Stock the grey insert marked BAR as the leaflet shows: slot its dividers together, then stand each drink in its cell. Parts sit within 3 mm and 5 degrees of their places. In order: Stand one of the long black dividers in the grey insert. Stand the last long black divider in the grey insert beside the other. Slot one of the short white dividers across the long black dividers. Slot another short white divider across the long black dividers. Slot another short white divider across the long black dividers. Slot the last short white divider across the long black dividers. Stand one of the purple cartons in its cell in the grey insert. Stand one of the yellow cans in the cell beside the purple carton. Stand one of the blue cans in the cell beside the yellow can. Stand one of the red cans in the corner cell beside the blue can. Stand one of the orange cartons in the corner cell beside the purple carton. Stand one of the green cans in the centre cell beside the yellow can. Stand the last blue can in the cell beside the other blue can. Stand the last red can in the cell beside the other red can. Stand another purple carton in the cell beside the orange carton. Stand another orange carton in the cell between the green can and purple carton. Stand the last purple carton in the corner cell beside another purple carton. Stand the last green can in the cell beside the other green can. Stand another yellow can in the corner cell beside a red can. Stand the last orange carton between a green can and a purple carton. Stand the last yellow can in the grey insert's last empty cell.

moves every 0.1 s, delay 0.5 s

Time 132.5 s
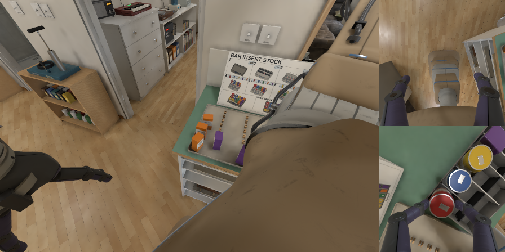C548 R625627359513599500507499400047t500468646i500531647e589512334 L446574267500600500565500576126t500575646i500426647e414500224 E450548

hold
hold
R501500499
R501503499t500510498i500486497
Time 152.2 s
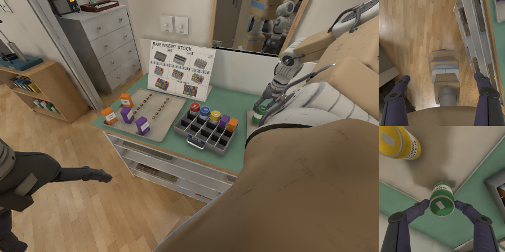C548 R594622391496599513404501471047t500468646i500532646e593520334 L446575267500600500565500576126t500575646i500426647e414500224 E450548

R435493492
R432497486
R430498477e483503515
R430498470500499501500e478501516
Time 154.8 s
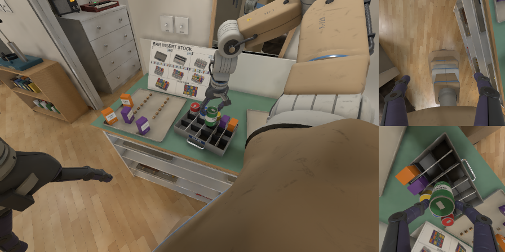C548 R527614372497599513405501468047t500468646i500532646e571513346 L446575267500600500565500576126t500575646i500426647e414499224 E450548

R500514498
R500512499
R501506499
R501500498
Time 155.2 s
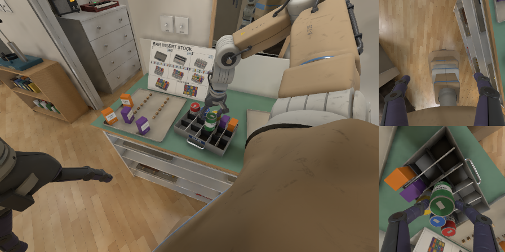C548 R527623372497599513405501468047t500468646i500532646e568517349 L446575267500600500565500576126t500575646i500426647e414499224 E450548

hold
hold
R500500499
R500503499t500509498i500486497
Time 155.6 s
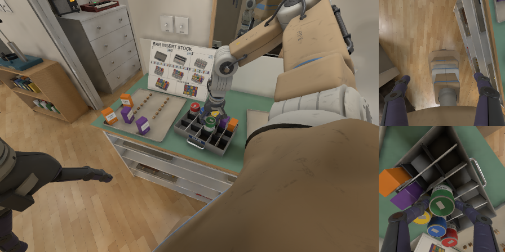C548 R527629372497599513405501468047t500468646i500532646e566520350 L446575267500600500565500576126t500575646i500426647e415499224 E450548

R500502499t500503499i500495499
Rt500499500i500501500
R500498498t500497500i500503500
Rt500495500i500505500
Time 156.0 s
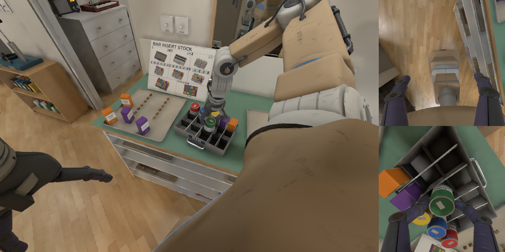C548 R527630372496599513405501468047t500468646i500532646e566520350 L446575267500600500565500576126t500575646i500426647e414499224 E450548

Rt500495500i500505500
hold
Rt500499500i500502500
R501497499
R500490499
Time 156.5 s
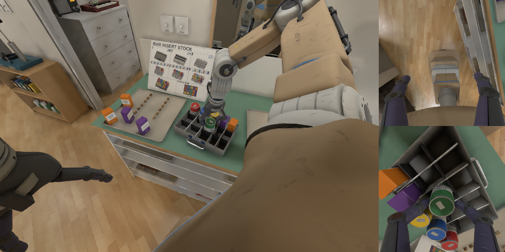C548 R527631372496599513405501468054t500464646i500535646e565521351 L446575267500600500565500576126t500575646i500426647e415499224 E450548

R502482499t500497500i500503500
R509473502500502500500
R520468507500505500500
R537473514500510500500
R553482519500513499500e535501482
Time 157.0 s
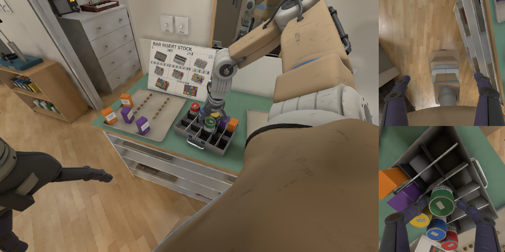C548 R527630372496599513405501468060t500461646i500538646e566520350 L446575267500600500565500576126t500575646i500426647e415499224 E450548

R563491518500515499500e527492481
R570496515500515499500e521484480
R576497509500515499500e517482480
R577498503501515499500
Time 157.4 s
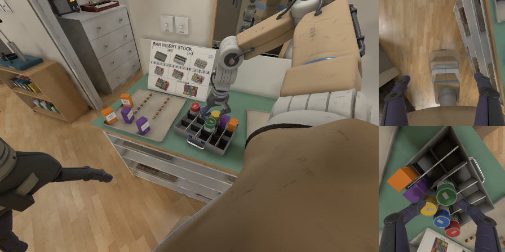C548 R533619375496599514404500473065t500459646i500541646e578519345 L446575267500600500565500576126t500575646i500426647e415499224 E450548

R578498497501515499500
R578498490500515499500
R574498483500515499500
R571498477500515500500
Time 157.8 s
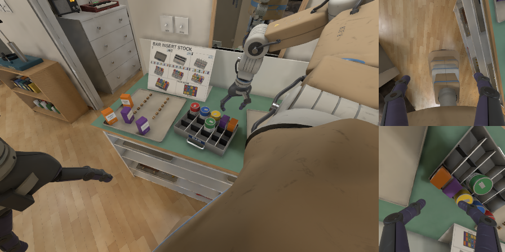C548 R560616383499599513400500494066t500459646i500541646e588513336 L446575267500600500565500576126t500575646i500426647e414500224 E450548

R566498471500515500500
R561498466500515499500
R554499463501515499500
R549499461500515499500
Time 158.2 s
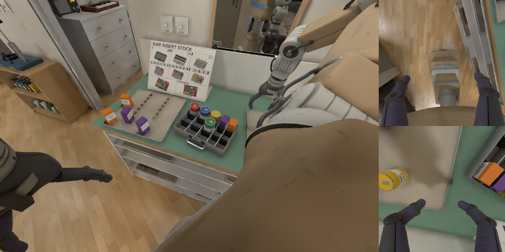C548 R594616381502599513401500517066t500458646i500541646e594508327 L446575267500600500565500576126t500575646i500426647e414500224 E450548

R543498461500515499500
R537498461500515500500
R531501464500514500500
R524504470500512500500
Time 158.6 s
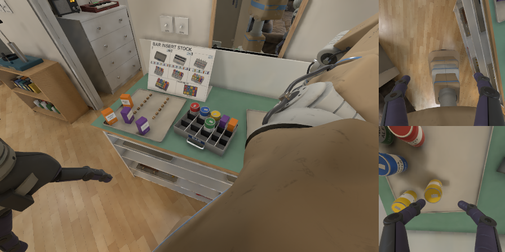C548 R622616368505599513408500539066t500458646i500541646e600508318 L446575267500600500565500576126t500575646i500426647e414500224 E450548

R515507479500509500500
R508507488500505499500
R503504495
hold
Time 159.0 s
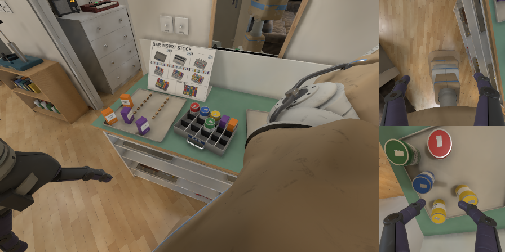C548 R639616352508599512419499558066t500458646i500541646e605509309 L446575267500600500565500576126t500575646i500426647e414500224 E450548

hold
hold
hold
hold
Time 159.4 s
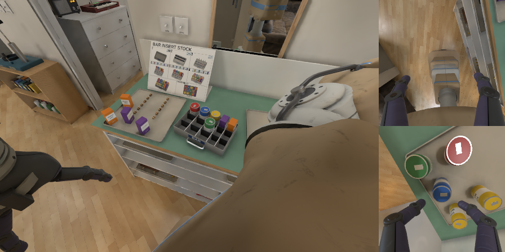C548 R645620344509599511426500567066t500458646i500541646e608511307 L446575267500600500565500576126t500575646i500426647e414500225 E450548

hold
R499507499
R498515499500501500500
R499519499
R499519499
R500513499
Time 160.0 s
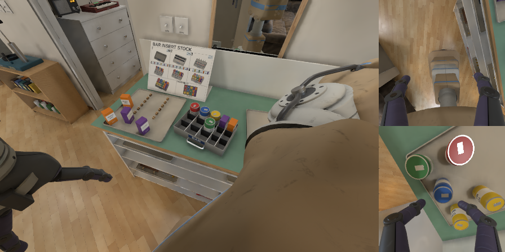C548 R645620344509599511426500567066t500458646i500541646e608511307 L446575267500600500565500576126t500575646i500426647e414500224 E450548

R500508499t500506500i500494500
Rt500512500i500488500
Rt500505500i500496500
Rt500504499i500493499
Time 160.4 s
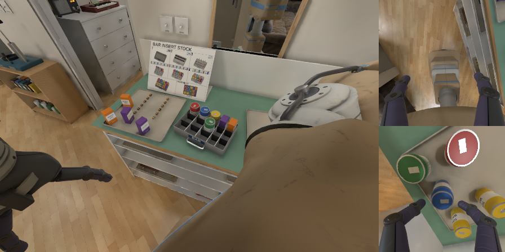C548 R645628345509599510426500568066t500458646i500541646e609517309 L446575267500600500565500576126t500575646i500426647e414500224 E450548

Rt500507499i500488498
Rt500513498i500480496
R500497498i500482496
R500490498t500513497i500481496
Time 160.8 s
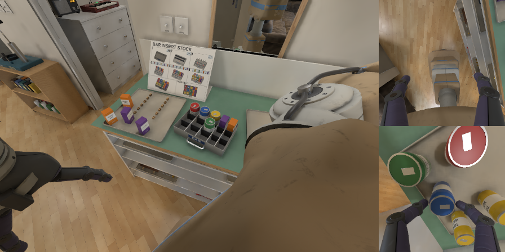C548 R645631345509599510426500568051t500467646i500534646e609519309 L446575267500600500565500576126t500575646i500426647e414500224 E450548

R499480499
R495465500500499500500
R489453502500497500500t500513497
R474451509500493501500
R459459515500489501500
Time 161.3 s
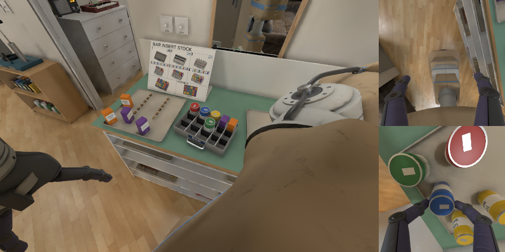C548 R645629345510599510426500568047t500468646i500531646e609518309 L446575267500600500565500576126t500575646i500426647e414500224 E450548

R449469520500487501500
R443478522500485501500
R440487523500485501500
R437493523500485501500
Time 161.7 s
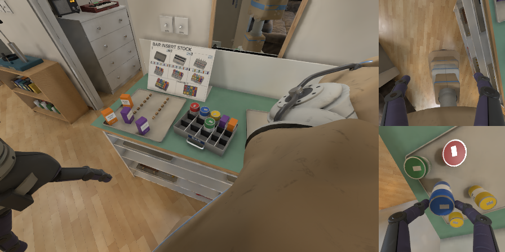C548 R639612347509599511423500564047t500468646i500531646e604504306 L445575267500600500565500576126t500575646i500426647e413500224 E450548

R435497522500484501500
R433498522500484501500e482498524
R431498521500485501500e480500527
R430498519500485501500e480503527
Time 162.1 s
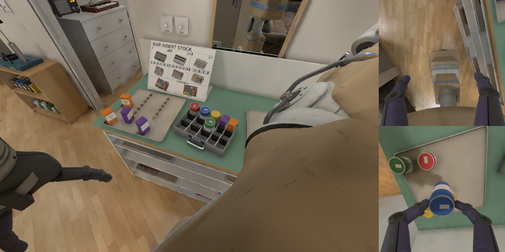C548 R615602357507599512411501546047t500468646i500531646e596493309 L446575267500600500565500576126t500575646i500426647e414500224 E450548

R428498517501484501500e478505528
R428498515501484501500e475507529
R427497513500484501500e471507530
R428498512500484501500e466507529
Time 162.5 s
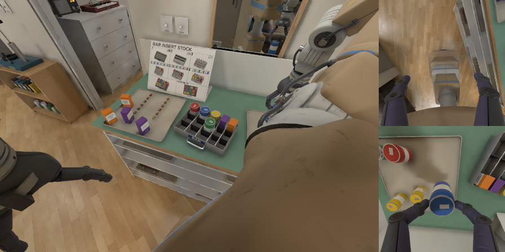C548 R586602367504599513403501524047t500468646i500531646e588491318 L446575267500600500565500576126t500575646i500426647e414500224 E450548

R430497510501484501500e462506525
R431498508501484502500e457505522
R437499507500485502500e460508519
R443502506500487501500e465513518
